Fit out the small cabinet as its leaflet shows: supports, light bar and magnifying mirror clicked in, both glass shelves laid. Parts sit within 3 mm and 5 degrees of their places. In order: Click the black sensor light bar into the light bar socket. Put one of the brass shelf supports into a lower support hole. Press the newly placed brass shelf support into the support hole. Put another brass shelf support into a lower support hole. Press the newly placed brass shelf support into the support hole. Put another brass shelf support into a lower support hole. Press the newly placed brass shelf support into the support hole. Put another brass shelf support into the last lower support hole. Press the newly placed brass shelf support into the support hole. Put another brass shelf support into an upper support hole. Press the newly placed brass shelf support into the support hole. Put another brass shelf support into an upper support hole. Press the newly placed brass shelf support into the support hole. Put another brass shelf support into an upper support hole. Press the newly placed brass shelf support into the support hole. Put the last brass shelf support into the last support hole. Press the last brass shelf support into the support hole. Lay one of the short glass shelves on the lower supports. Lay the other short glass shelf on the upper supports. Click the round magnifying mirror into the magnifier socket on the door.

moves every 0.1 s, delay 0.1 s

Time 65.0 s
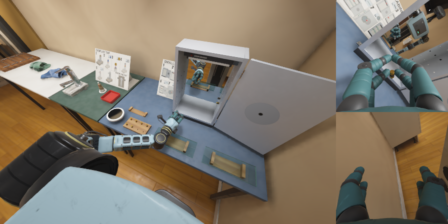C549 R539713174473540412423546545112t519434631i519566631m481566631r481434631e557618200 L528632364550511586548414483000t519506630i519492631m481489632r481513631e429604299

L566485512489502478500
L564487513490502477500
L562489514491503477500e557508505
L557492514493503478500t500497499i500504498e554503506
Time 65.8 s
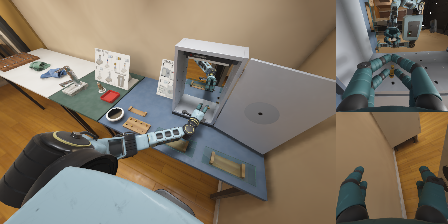C549 R539713174473540412423546545112t519434631i519566631m481566631r481434631e556618200 L566626372558501581503400499000t519505630i519492630m481489632r481513631e464609301

L515500498499501497500i500503499
Lt500498499
hold
hold
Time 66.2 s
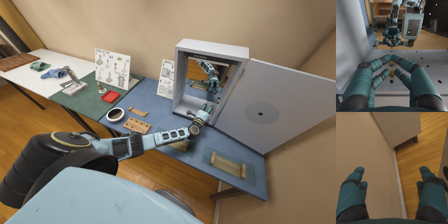C549 R539713174473540412423546545112t519434631i519566631m481566631r481434631e557618200 L570626372559500581500400500000t519505630i519492631m481489632r481513631e468608301

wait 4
L498500499
hold
hold
hold
L503499497
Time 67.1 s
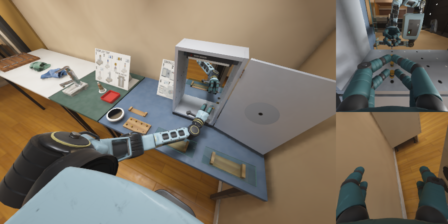C549 R539713174473540412423546545112t519434631i519566631m481566631r481434631e557618200 L570626372559500581500400500000t519505630i519492631m481489632r481513631e467608301

L507499496
L509499495
L508499495
L507499495
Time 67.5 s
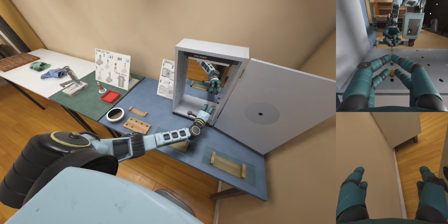C549 R539713174473540412423546545112t519434631i519566631m481566631r481434631e556618200 L572626370559500581500400500000t519505630i519492631m481489632r481513631e470608300

L506499496
L504499497
hold
hold
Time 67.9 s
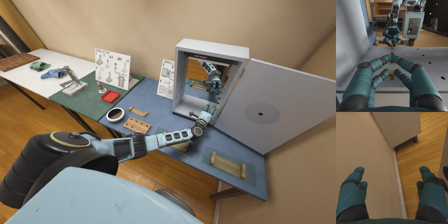C549 R539713174473540412423546544112t519434631i519566631m481566631r481434631e557618200 L574626370558500581500400500000t519505630i519492631m481489632r481513631e472608300

hold
L497498500
L493498502
L489499504
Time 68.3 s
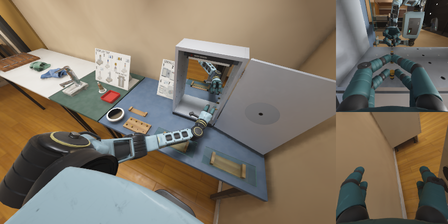C549 R539713174473540412423546545112t519434631i519566631m481566631r481434631e556618200 L573626370559500581500400500000t519505630i519492631m481489632r481513631e470608300

L488500505
L490500503
L494500502
hold
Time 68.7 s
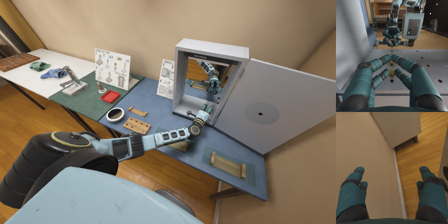C549 R539713174473540412423546545112t519434631i519566631m481566631r481434631e557618200 L570626371559500581500400500000t519505630i519492631m481489632r481513631e468608300

hold
L499499499
hold
L499499499
hold
L502499498
L506499496
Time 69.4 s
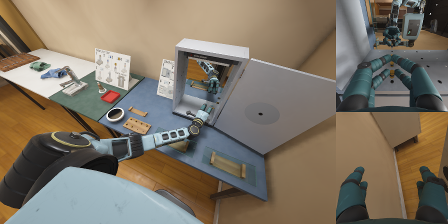C549 R539713174473540412423546545112t519434631i519566631m481566631r481434631e557618200 L569626372559500581500400500000t519505630i519492631m481489632r481513631e468608300

L509499495
L509499495e508497501
L508499495
L507499496
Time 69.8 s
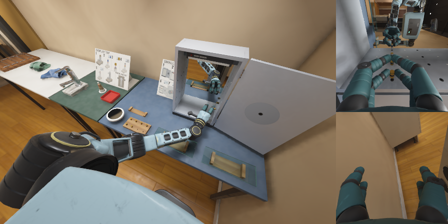C549 R539713174473540412423546545112t519434631i519566631m481566631r481434631e556618200 L572626370559500581500400500000t519505630i519492631m481489632r481513631e470608300

L505499497
hold
hold
hold
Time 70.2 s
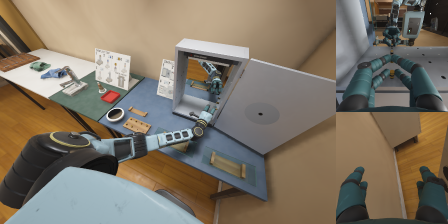C549 R539713174473540412423546545112t519434631i519566631m481566631r481434631e556618200 L574626369559500581500400500000t519505630i519492631m481489632r481513631e472608300

hold
L501499498t500500499i500502499m500505498r500495499
L503499497t500506500i500497500m500500499r500499499
L503499497t500512501i500491501m500494500r500504500
L501499498t500512501i500489501m500493500r500506500
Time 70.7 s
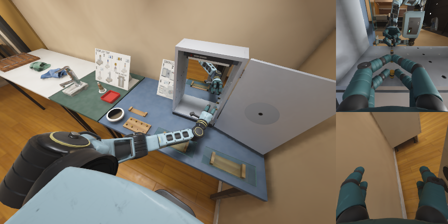C549 R539713174473540412423546545112t519434631i519566631m481566631r481434631e556618200 L575626369559500581500400500001t519508630i519491630m481487632r481513631e472608300

L493499502m500493500r500507500
L486497506i500495500m500496500r500504500
L485492506
L489486504
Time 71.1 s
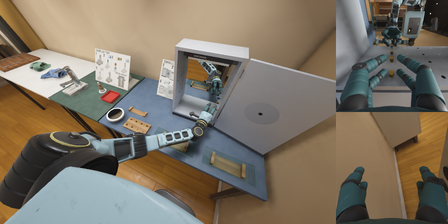C549 R539713174473540412423546545112t519434631i519566631m481566631r481434631e556618200 L573626370559500581500400500021t519518631i519481631m481481632r481519631e469608300

L497485499
L504489496
L510494494
L512497493
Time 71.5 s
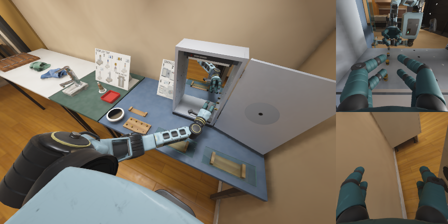C549 R539713174473540412423546545112t519434631i519566631m481566631r481434631e557618200 L572622370559500581500400500021t519519631i519481631m481480632r481519631e469608300

L514498493
L516498491
L515498491
hold
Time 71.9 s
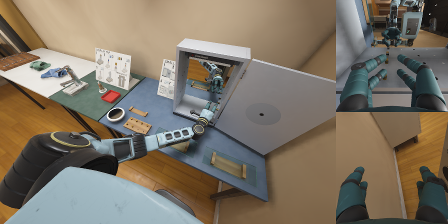C549 R540713174474540412423547544112t519434631i519566631m481566631r481434631e558618200 L575622369558500582501400500021t519519631i519481631m481481631r481519631e474608299

hold
Lm500499500
hold
hold
L492497500500502500500m500498501e484500506
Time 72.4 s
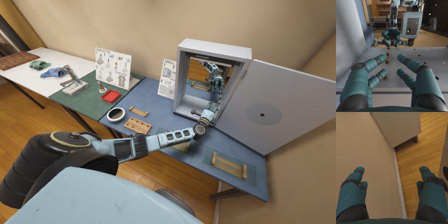C549 R541713174474540412423547544112t519434631i519566631m481566631r481434631e559618199 L576622369557500582502400499021t519519631i519481631m481482630r481519631e475608298

L471497506501501502500e464502509
L454498509503500508500
L442498508505498514500
L439498505507497518500m500501500
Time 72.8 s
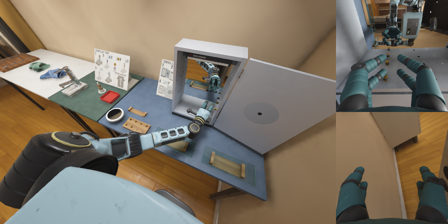C549 R539714175473540412423546545112t519434631i519566631m481566631r481434631e555618200 L564621372558502581508400497022t519519631i519481631m481480631r481519631e457609302

L440499502508497521500
L442501500509497522500e447488506
L442502498510498523500
L440504497511498523500
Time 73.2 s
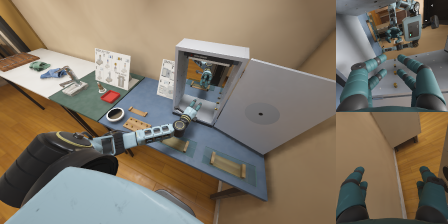C549 R539713174473540412423546544112t519434631i519566631m481566631r481434631e557618200 L545621373554508584531406489022t519519631i519481631m481481631r481519631e441606304

L438504497511498523500
L436506497511498523500
L435508497511498523500
L434509496511499523500
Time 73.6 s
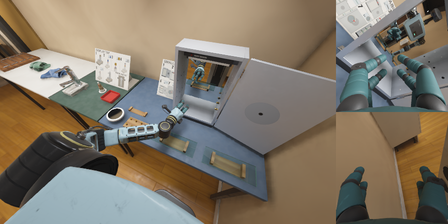C549 R539713174473540412423546544112t519434631i519566631m481566631r481434631e557618200 L524623372550511586555419478022t519519631i519481631m481481631r481519631e424598304

L434510495512500523500e456462498
L433512494512500522500e460459498
L432513493512500522500
L431514493512500522500
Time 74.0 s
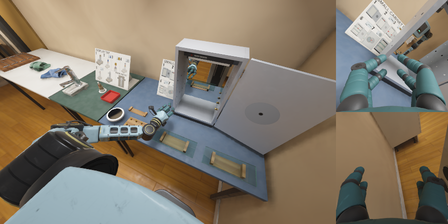C549 R540713174473540412423546544112t519434631i519566631m481566631r481434631e557618200 L502627371547512587573439469022t519519631i519481631m481481631r481519631e409584303

L430515492512500523500
L430516491512501523500
L430518491511501522500
L431519489510501521500
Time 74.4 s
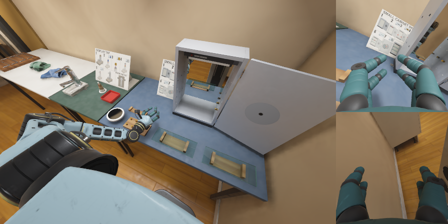C549 R540713174473540412423546544112t519434631i519566631m481566631r481434631e557618200 L479633369545512589585465461022t519519631i519481631m481481631r481519631e402571302

L433522487509501520500
L437525483507501519500
L442529480504501517500
L453530481502501513500
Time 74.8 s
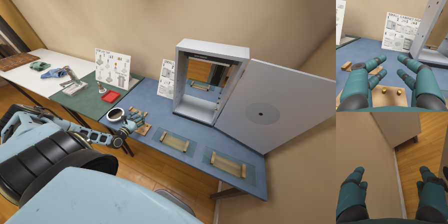C549 R540713174473540412423546545112t519434631i519566631m481566631r481434631e557618200 L457640365544513589590489457022t519519631i519481631m481481631r481519631e399566301

L464530484501501510500
L478529489
L488527493500500504500
L495519496
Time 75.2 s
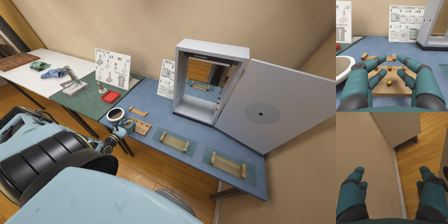C549 R540713174473540412423546545112t519434631i519566631m481566631r481434631e557618200 L445651360543516589590499456022t519519631i519481631m481481631r481519631e400570299

hold
L500504499
hold
hold
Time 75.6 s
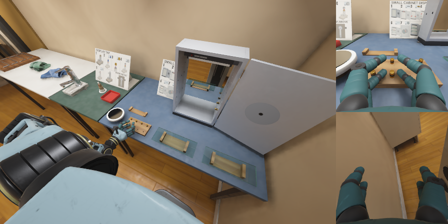C549 R540713174473540412423546545112t519434631i519566631m481566631r481434631e557618200 L444655360543517589590500456022t519519631i519481631m481481631r481519631e400573298

hold
hold
hold
L502499499
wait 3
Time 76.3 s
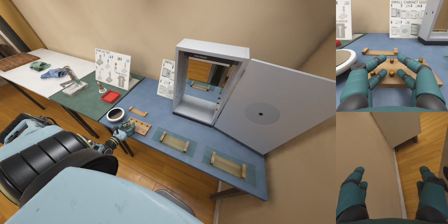C549 R540713174473540412423546545112t519434631i519566631m481566631r481434631e557618200 L444655360543517589590500456022t519519631i519481631m481481631r481519631e400573298

Lt500495500i500506500m500505500r500494500
L501499499
Lt500495500m500505500
Lt500495500i500506500m500505500r500494500
Lt500495500i500506500m500505500r500494500
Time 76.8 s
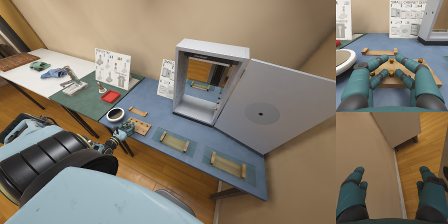C549 R540713174473540412423546545112t519434631i519566631m481566631r481434631e557618200 L444655360543517589590500456011t519514631i519486631m481485631r481514631e400573298

Lt500495500i500506500m500505500r500494500
L500499499t500495500i500506500m500500499r500500499
Lt500495500i500505500m500500499r500500499
Lt500498499i500504498m500506498r500493497
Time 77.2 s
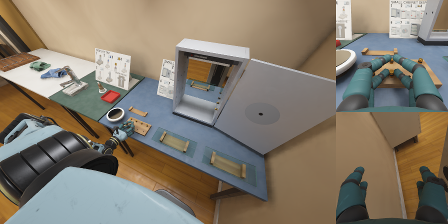C549 R540713174473540412423546545112t519434631i519566631m481566631r481434631e557618200 L444654360543517589590500456000t519508631i519493631m481486632r481512632e400573298

L501499499t500496497i500508495m500512496r500487495
Li500507495r500488496
Lt500499499i500503498m500507498r500493498
Lr500493498
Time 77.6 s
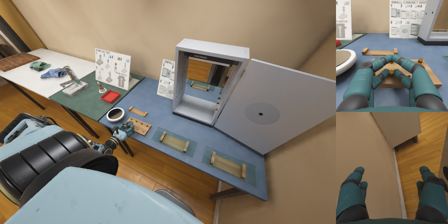C549 R540713174473540412423546545112t519434631i519566631m481566631r481434631e557618200 L444654360543517589590500456000t519507630i519494630m481487631r481511631e400573298

hold
hold
L500491499
L501483499
L505479499501500501500
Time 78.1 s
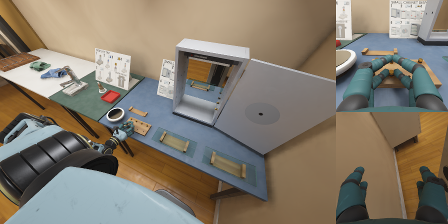C549 R540713174473540412423546545112t519434631i519566631m481566631r481434631e557618200 L444653360543517589590500456000t519507630i519494630m481487632r481511632e399570299

L510480499503500503500
L517483498505499505500
L525487498507498507500
L535490498509497510500
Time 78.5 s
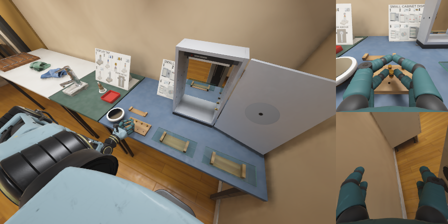C549 R540713174473540412423546545112t519434631i519566631m481566631r481434631e557618200 L448647359542516590590505457000t519507630i519494630m481487632r481511632e399567300

L544492497512497513500
L550492497514497515500
L553492498514497516500
L556491500514497517500e518538496
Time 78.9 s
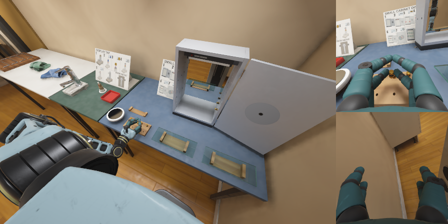C549 R540713174473540412423546545112t519434631i519566631m481566631r481434631e557618200 L462644359536509593590524463000t519507630i519494630m481487632r481511632e402577298

L558490501514498519500
L559489504514498520500
L559488506514499521500
L558487509513500521500
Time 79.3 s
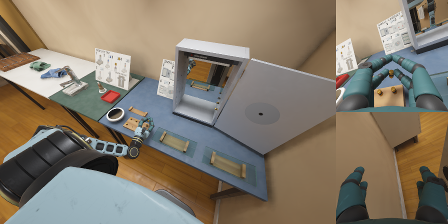C549 R540713174473540412423546545112t519434631i519566631m481566631r481434631e557618200 L481641359532500595583548472000t519507630i519494630m481487632r481511632e410591297

L557485511511501522500
L555484515510501522500
L554483517509502523500
L552483521508502523500e532513515
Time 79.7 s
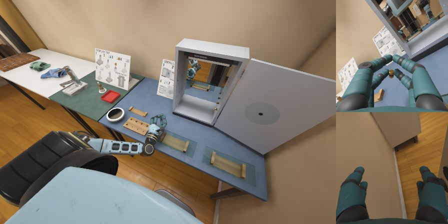C549 R540713174473540412423546545112t519434631i519566631m481566631r481434631e557618200 L500636363532496595569570480000t519507630i519494630m481487632r481511632e420599298

L551483524507502524500
L550484527506502524500
L549484530506501524500
L548486534506500524500
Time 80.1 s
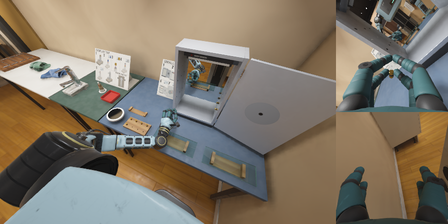C549 R539713174473540412423546545112t519434631i519566631m481566631r481434631e557618200 L517631372534496594547587486000t519507630i519494630m481487632r481511632e432603303

L546487539506499524500
L543490546505497524500e551497522
L539493551505496523500e555492522
L532495550504495521500e553489519
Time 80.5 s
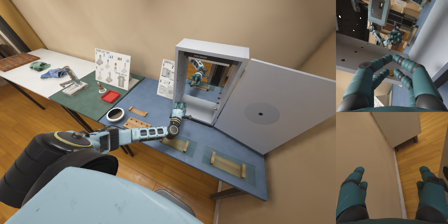C549 R539713174473540412423546544112t519434631i519566631m481566631r481434631e557618200 L533627385533498594521598494000t519507630i519494630m481487632r481511632e450603310

L524497544503496517500e547488515
L512498534502497513500
L501499525501498508500
L495499515
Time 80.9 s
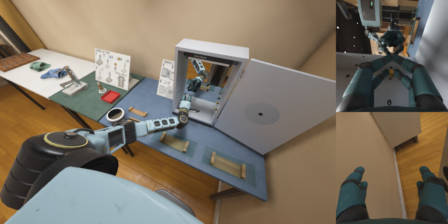C549 R539713174473540412423546544112t519434631i519566631m481566631r481434631e556618200 L541626399529500596503600500000t519507630i519494630m481487632r481511632e462600313

L495499508500499502500
L497500503
hold
hold
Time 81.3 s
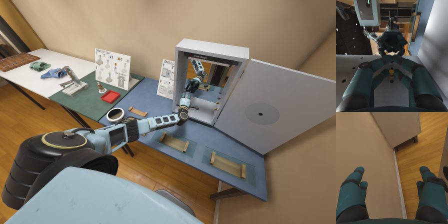C549 R539713174473540412423546545112t519434631i519566631m481566631r481434631e557618200 L540626402528500596500600500000t519507630i519494630m481487632r481511632e463599314

hold
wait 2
L498499499
hold
L498499499
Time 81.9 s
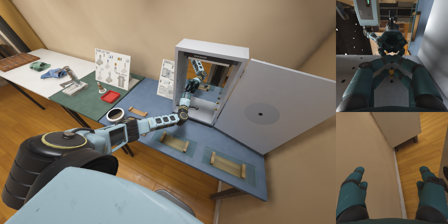C549 R539713174473540412423546545112t519434631i519566631m481566631r481434631e556618200 L540626403528500596500600500000t519507630i519494630m481487632r481511632e462599314

hold
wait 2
L496500501
L493500503
L491500504
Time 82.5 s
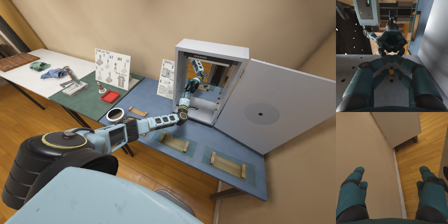C549 R539713174473540412423546545112t519434631i519566631m481566631r481434631e556618200 L539626403527500596500600500000t519507630i519494630m481487632r481511632e462599314

L491499503
L492499502
L493499502
hold
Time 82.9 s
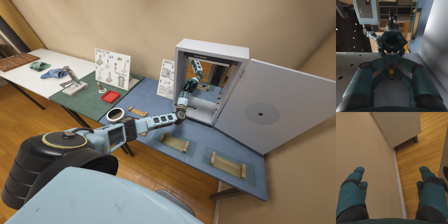C549 R539713174473540412423546545112t519434631i519566631m481566631r481434631e557618200 L536626404528500596500600500000t519507630i519494630m481487632r481511632e460599314

hold
L499499500
L499499499
hold
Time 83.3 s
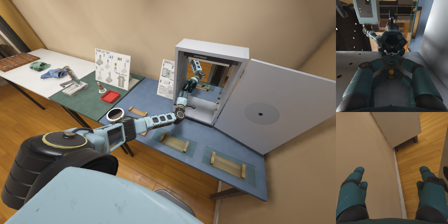C549 R539713174473540412423546545112t519434631i519566631m481566631r481434631e557618200 L536626405528500596500600500000t519507630i519494630m481487632r481511632e459599314

hold
L497499500t500499500i500501500m500506498r500494498
L496499501t500504500i500496500m500501498r500500498
L496499501t500510501i500489501m500496499r500506499
